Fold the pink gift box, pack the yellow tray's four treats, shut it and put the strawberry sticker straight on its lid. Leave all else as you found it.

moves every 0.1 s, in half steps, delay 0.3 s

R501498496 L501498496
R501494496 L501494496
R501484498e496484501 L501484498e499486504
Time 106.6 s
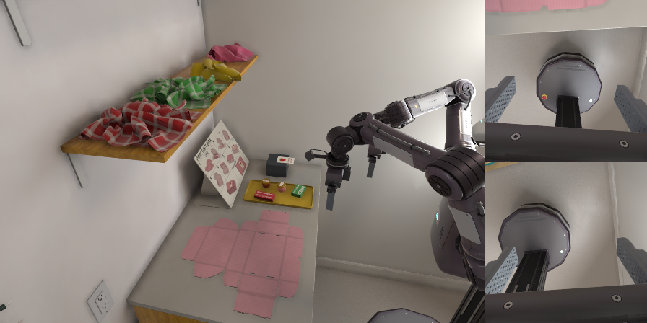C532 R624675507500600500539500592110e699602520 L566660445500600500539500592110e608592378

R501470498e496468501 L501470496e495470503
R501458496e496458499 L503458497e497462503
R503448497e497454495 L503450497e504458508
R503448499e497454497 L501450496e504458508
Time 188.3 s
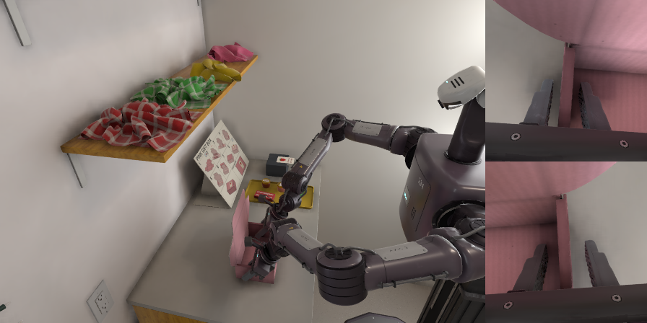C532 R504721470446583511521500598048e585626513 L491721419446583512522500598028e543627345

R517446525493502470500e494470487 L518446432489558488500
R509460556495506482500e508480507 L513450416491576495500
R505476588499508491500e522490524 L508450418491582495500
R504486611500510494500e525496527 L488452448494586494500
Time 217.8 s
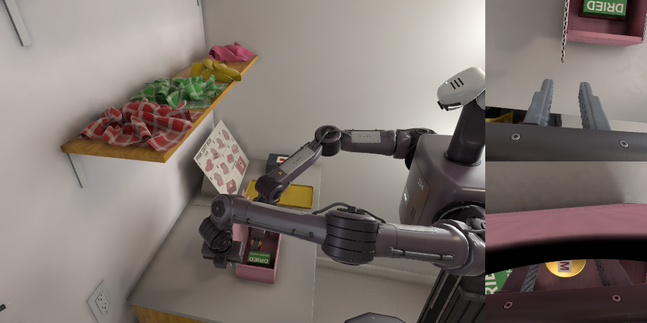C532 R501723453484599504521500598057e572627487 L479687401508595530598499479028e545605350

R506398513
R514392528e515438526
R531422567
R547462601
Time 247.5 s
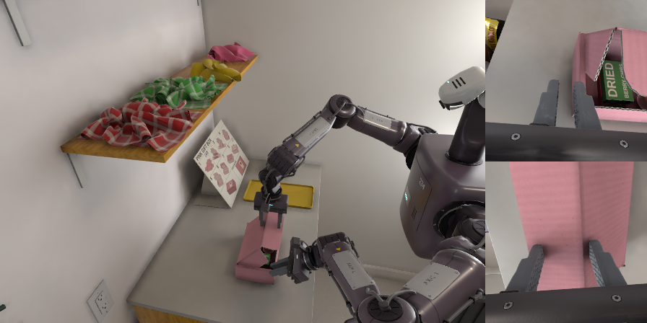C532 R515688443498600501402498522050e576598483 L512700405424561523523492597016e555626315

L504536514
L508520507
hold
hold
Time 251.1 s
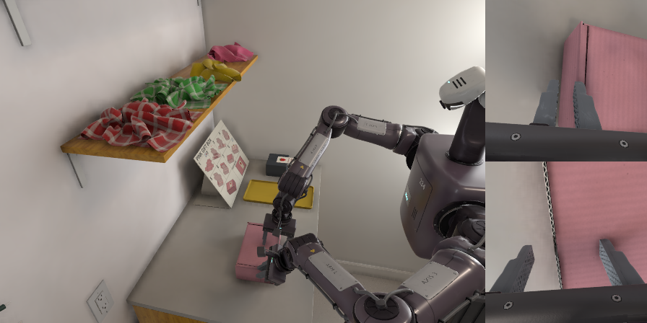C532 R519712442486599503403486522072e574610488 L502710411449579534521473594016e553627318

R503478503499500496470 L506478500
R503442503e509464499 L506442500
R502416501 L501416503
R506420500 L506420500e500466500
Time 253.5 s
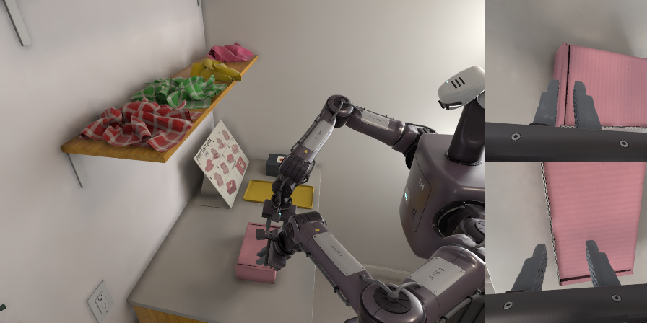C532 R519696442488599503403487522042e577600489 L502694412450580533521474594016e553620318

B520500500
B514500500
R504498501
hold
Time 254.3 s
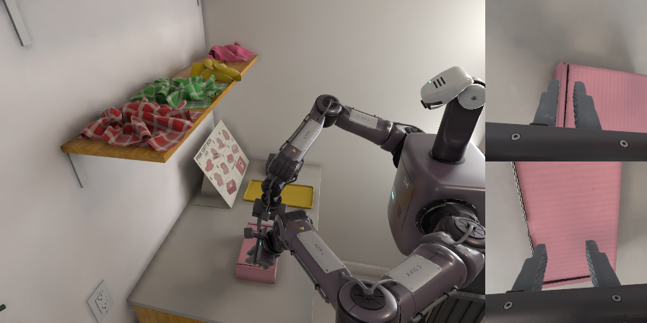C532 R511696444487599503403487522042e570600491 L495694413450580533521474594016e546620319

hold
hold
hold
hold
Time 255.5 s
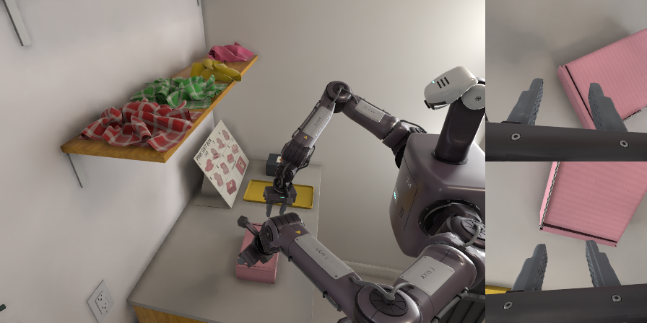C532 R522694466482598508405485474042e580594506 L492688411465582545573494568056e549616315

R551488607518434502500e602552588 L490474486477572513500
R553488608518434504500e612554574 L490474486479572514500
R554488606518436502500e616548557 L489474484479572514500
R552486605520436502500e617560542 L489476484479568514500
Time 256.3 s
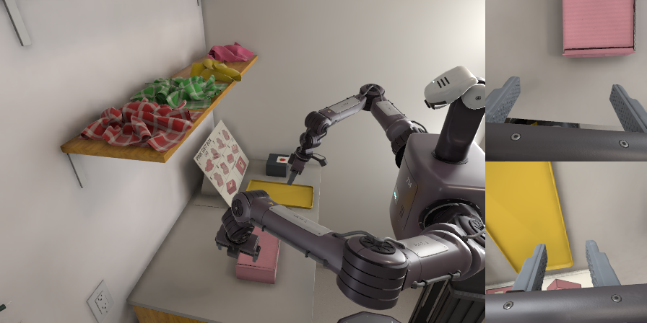C532 R543688514468594509472500404042e627609540 L486678405495593538592519466100e546602327

R533488612538434500500
R533488612538434500500
R534488610538432500500
R532488603536436499500
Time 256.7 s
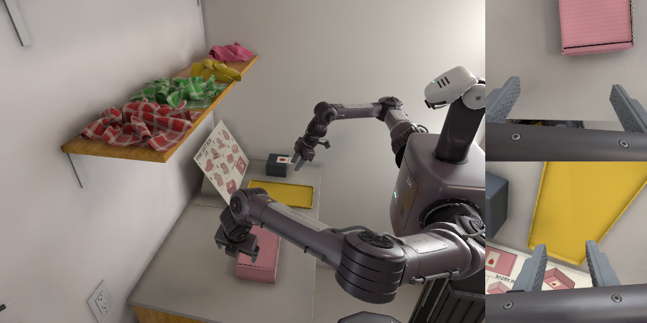C532 R551686539461591514522524405042e648623542 L486678405496593537591519464100e546600329

R520492568525458500500
R510496528513480500500 L501500496
R505496510506490500500
R504496508504492501500
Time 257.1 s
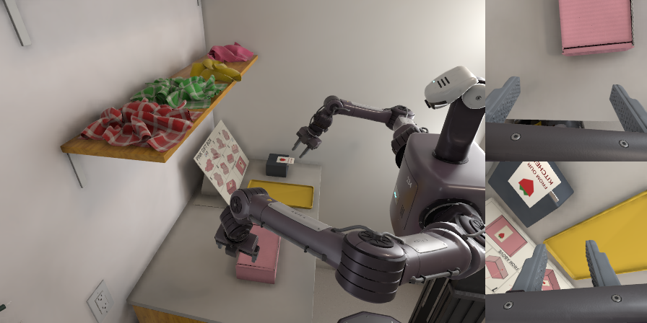C532 R557684563454587517560545434042e661634538 L486677405496593537591519464100e546601329

R503496509504492501500
R505496512506494500500
R507498511506494500500
R507498511504492501500
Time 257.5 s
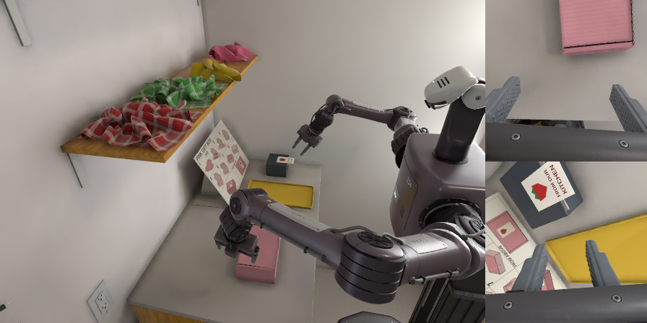C532 R558684567452586517566548442042e663635538 L486678405496593537592519464100e546601329

R505496510504492501500
R505496510504492499500
R505496510504492499500
R505498510506492500500
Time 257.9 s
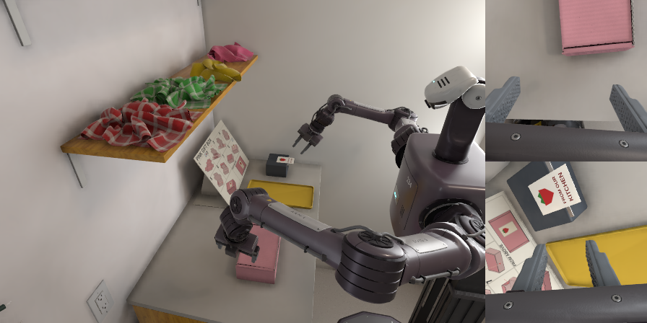C532 R559684570450585517569551448042e664636537 L486678405496593537591519464100e546601329

R505498510506492502500
R508496513504494501500e502488501
R512496514504494499500e506466502
R507496511504492499500e505454504
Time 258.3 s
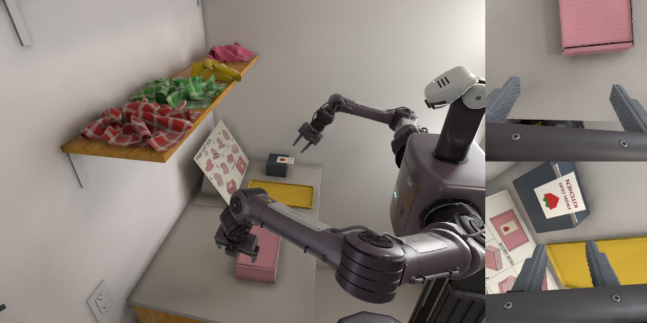C532 R560684573449584518572553454042e664636537 L486678405496593537592519464100e546601329

R502502507504492501500e505454504
R504508508505496504500e507456498 Le498500506
R506510506504496506500e509456497 Le498498506
R505506504505494504500e501454496
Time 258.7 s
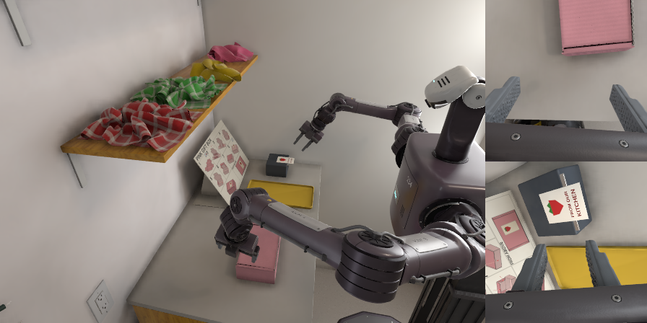C532 R561683576448584517574554460042e666630537 L486678405496593537591519464100e545600329

R503506503505494504500e499458497
R503508503505496504500e499468497
R503508505505496504500e496476499
R504508506505494504500e496480499
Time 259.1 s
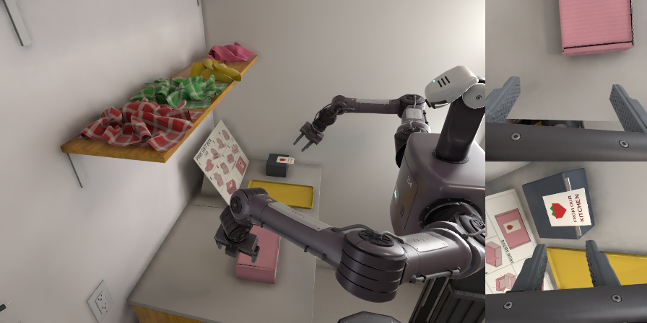C532 R561685578445582518574557464042e668620536 L486678405496593537592519464100e546600329

R506508506503494503500e496480499
R504508506504496506500e492478499
R504508506504496506500e492480499
R504506506505496504500e494486500
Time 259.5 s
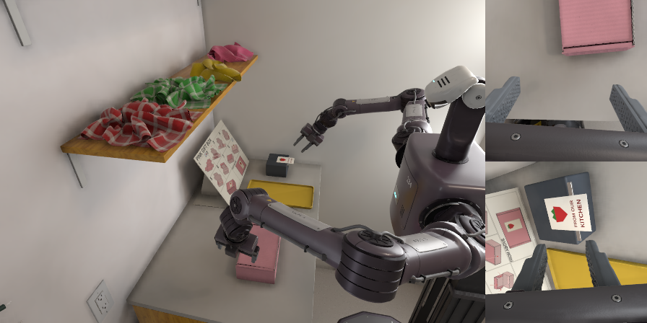C532 R562687580442579518573561470042e669613535 L486678405496593537592519464100e546600329

R504506506505496504500e491488501
R504506506504496506500e489484501
R504508506504494506500e487486502
R504508506505494504500e487486502
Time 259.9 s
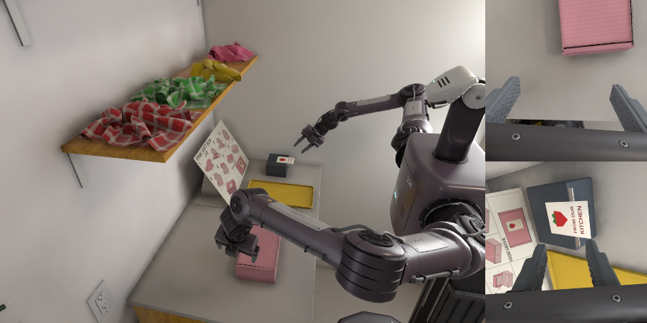C532 R562689582438576519572564474042e668609534 L486678405496593537591519464100e546600329

R503522503505496510500e488496505
R502546501508498521500e484510510
R504544499506500519500e484514511
R505520497503500509500
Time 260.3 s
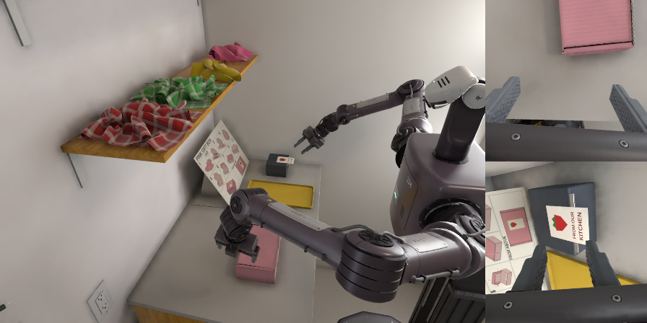C532 R563692583434573519570568480042e666605534 L486678405496593537592519464100e546600329

hold
hold
hold
hold
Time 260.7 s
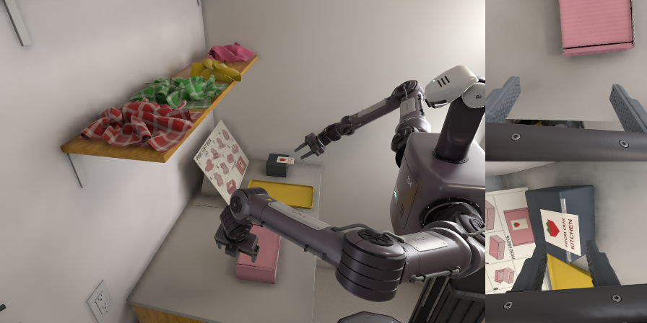C532 R563699584427565521563576482042e664606535 L486678405496593537591519464100e546600329

R501498498
R499496496 L502500494
R500496494
hold
hold
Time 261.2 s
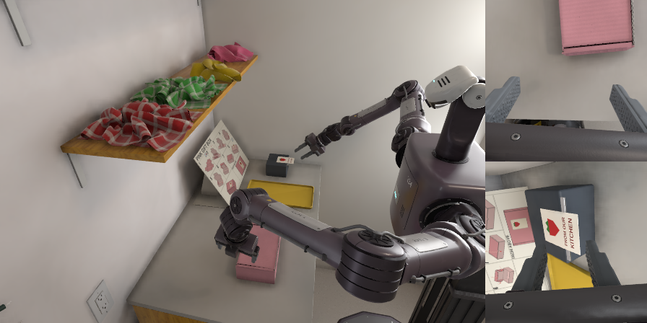C532 R563699583427565521563576482042e664606535 L486678405496593537592519464100e546600329

R503498499
R500500500
R491512503
R479524508500498500500e469524517
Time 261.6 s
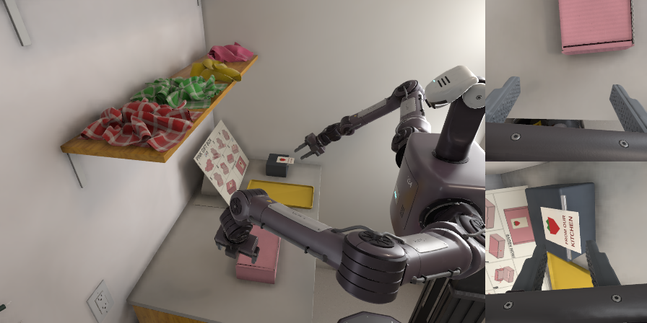C532 R563699583427565521563576482042e664606535 L486678404496593537592519464100e546600328

R472530508e462526519
R470530507500498500500e465530518 L501498498
R470524507e472532514
R477520505e475528511
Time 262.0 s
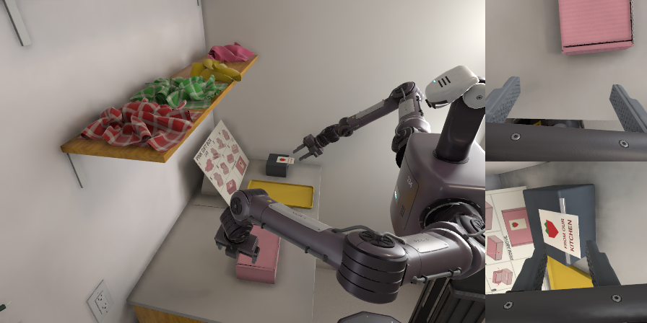C532 R560702584427565520563576483042e661608537 L486678404496593537592519464100e546600328

R489510501e483518507
R499502497
R501496498
hold
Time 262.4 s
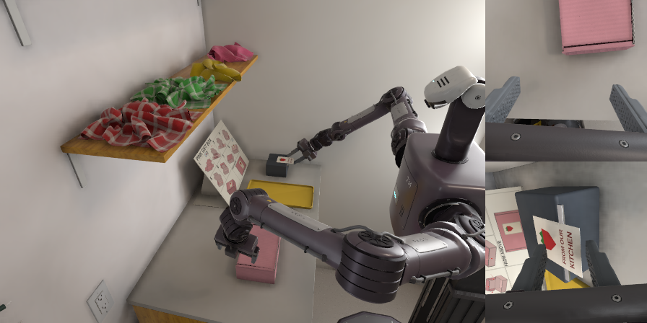C532 R553708586427565519563576483042e654614540 L486678404496593537592519464100e546600328

R503498499500500500460
R501498498500500500460
R501496496500500500460
R503496497500500500465
hold
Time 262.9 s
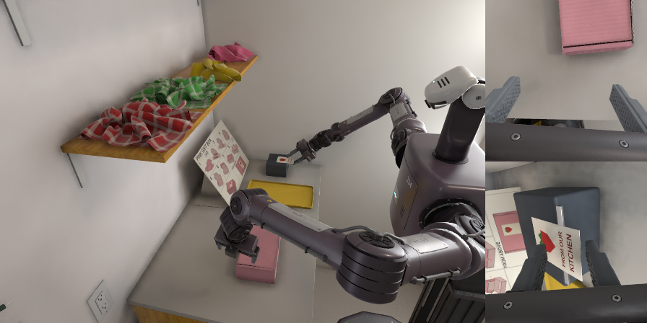C532 R553709586427565520563576483042e653614540 L486678404496593537591519464100e546600328

hold
hold
hold
R506504496
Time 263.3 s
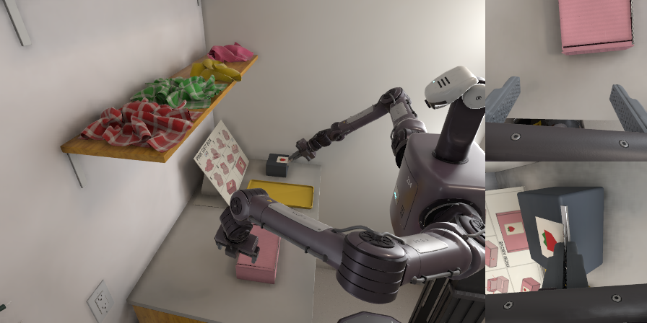C532 R552708587426565520562576483000e653614540 L486678404496593537592519464100e546600328

R501496496
R494484498
R485470501
R480458504
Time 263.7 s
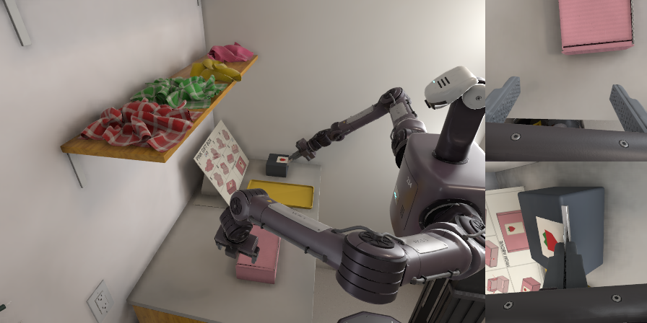C532 R552708587426565520562576483000e653614540 L486678404496593537592519464100e546600328

R478454503
R477448501
R475438488
R471434467
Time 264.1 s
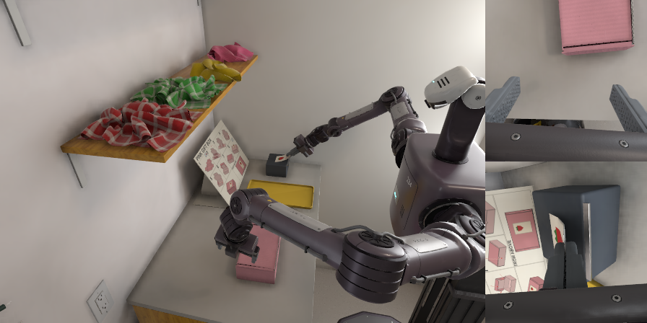C532 R549701588427565520563576483000e654613540 L486678404496593537591519464100e546600328

R472454432
R475480402
R477494389
R476498387502498501500
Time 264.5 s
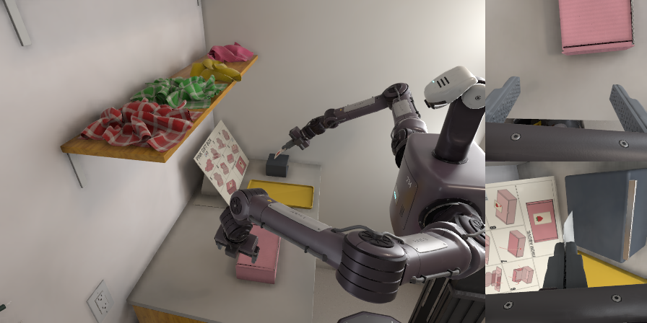C532 R542689583427565520563576483000e654609539 L486678404496593537592519464100e546600328

R475498389
R479500390500498500500
R478500388
R478500388
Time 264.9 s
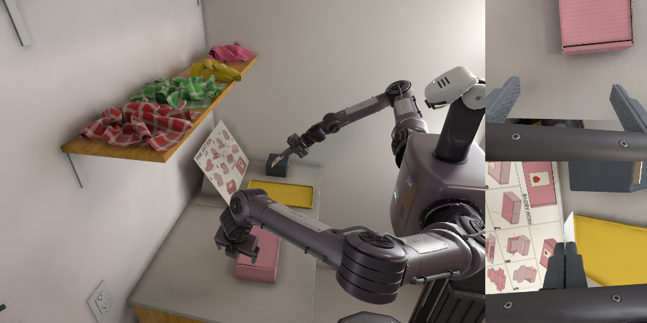C532 R537688559427565520563576484000e655606538 L486678404496593537592519464100e546600328

R477500389498498499500
R477500389
R479500390e459632503
R477498389e441632493
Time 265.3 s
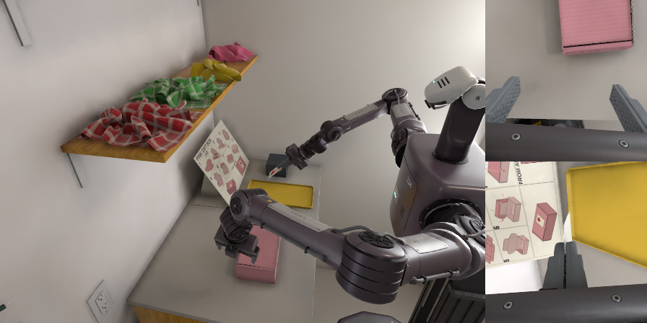C532 R532688534427565519563576484000e653614540 L486678404496593537592519464100e546600329

R476498387e423630479
R478500388502498501500e412620465
R478502388
R475500389
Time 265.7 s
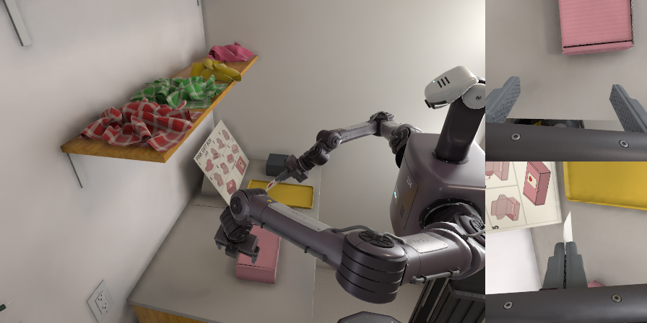C532 R526688510426565518563576484000e644640541 L486678404496593537591519464100e546600329

R475500389
R478500392e392574412
R484498415500498500500e428568411
R490496440e482594389
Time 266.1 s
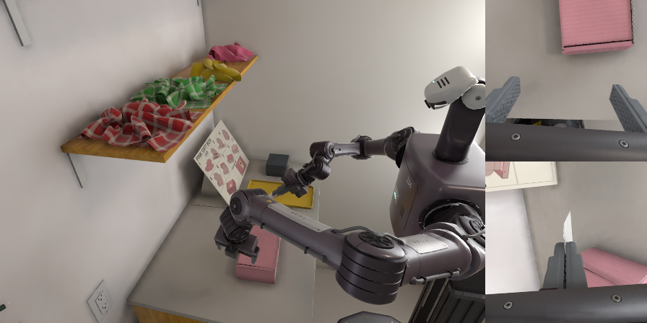C532 R521689485426565518563576485000e624663531 L486678404496593537592519464100e546600328

R497500459e509586394
R500502462e503546434
R496498461500500500500e490514467
R487500443e475498481
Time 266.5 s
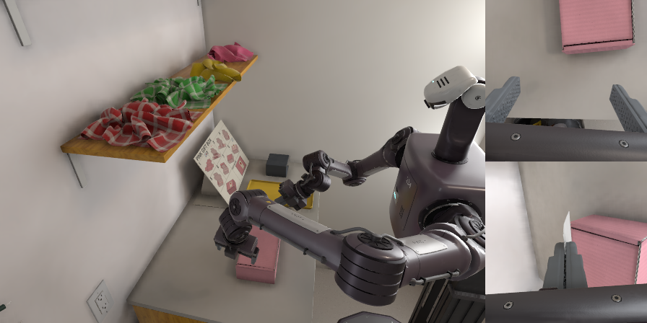C532 R517688469425564517563576486000e609681509 L485678404496593537592519464100e546600328

R479502415e450486479
R470512417500498500500
R464528444
R473530481
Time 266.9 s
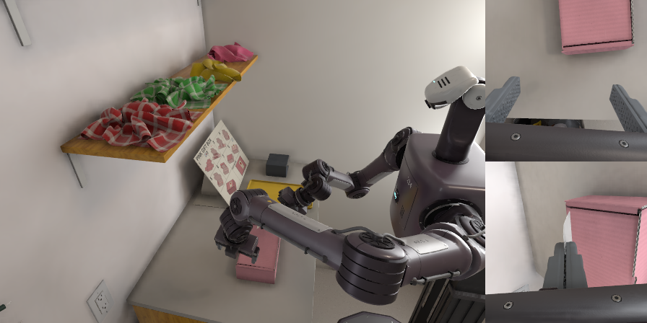C532 R515690457426565517564576486000e609688497 L486678404496593537592519464100e546600328

R491514503
hold
hold
hold
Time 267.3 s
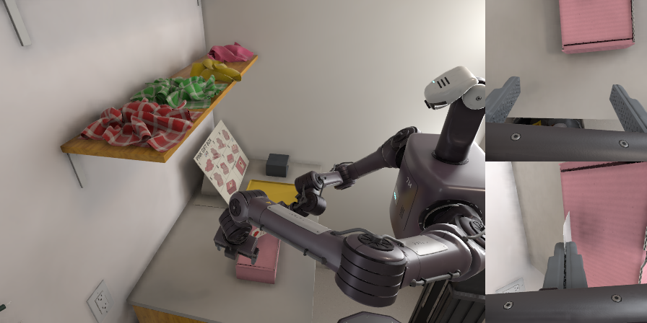C532 R508695446426565517564576486000e595678501 L485678404496593537592518464100e546600328

hold
hold
R503498505
hold
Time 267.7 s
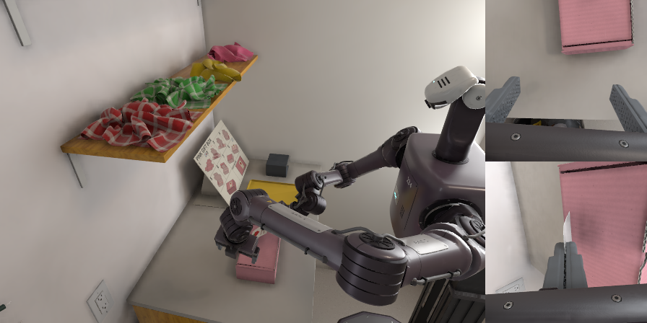C532 R508695447426565517564576486000e595678502 L486678404496593537591519464100e546600328

hold
hold
R502500501
R497510503
